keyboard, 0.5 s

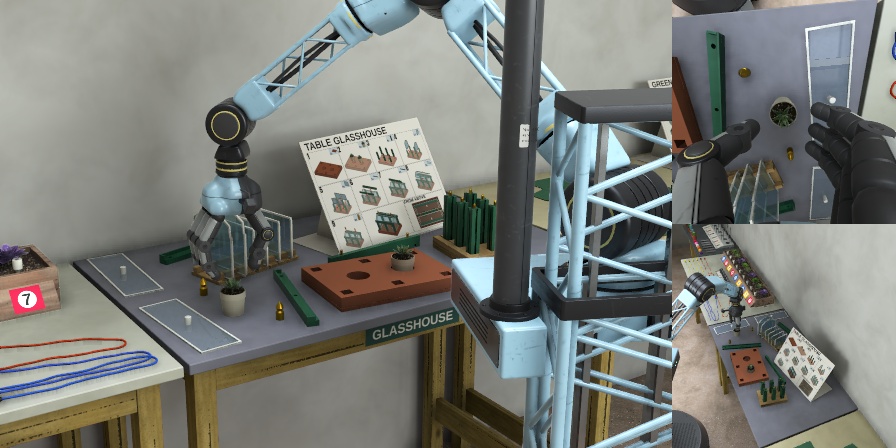R -206 683 1888, -3 100 -1, -91 -3 -41, 66, tips 0 -45 176, 30 43 178, 0 44 178, -30 43 178. Base. Camera 792, 0 31 95, 100 1 0

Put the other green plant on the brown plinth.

> f39
